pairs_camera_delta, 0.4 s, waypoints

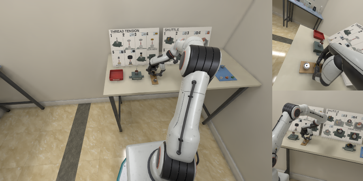R 144 -121 898, -5 71 71, -95 -25 18, 4, tips 24 47 154, 26 80 157, 10 63 91, -14 60 82, -31 59 74. Camera 642, 0 -64 -77

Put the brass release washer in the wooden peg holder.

position x=+0 y=+6 z=+8 rotation rx=+0.6 ry=+0.6 rz=+0.3 grip=-1 index index_x=+0 index_y=+0 index_z=+0 middle middle_x=+0 middle_y=+0 middle_z=+1 ring ring_x=+0 ring_y=-1 ring_z=+1 little little_x=+0 little_y=+0 little_z=+0
